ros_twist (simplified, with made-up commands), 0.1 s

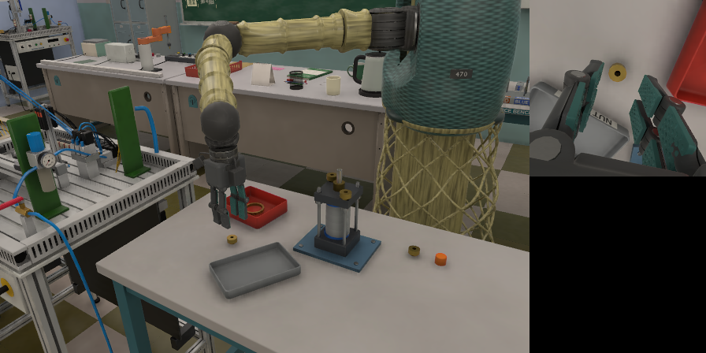R 728 -578 82, -1 1 -100, -83 55 1, 42. Base. Camera 1600 -281 607, -88 -21 -43, -21 98 -5

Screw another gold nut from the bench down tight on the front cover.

twist: {linear: {x: -0.001, y: -0.002, z: -0.035}, angular: {x: -0.02, y: -0.01, z: 0.03}}
gripper: {position: 0.042}
cmd_vel: {linear: {x: 0.000, y: 0.000}, angular: {z: 0.00}}
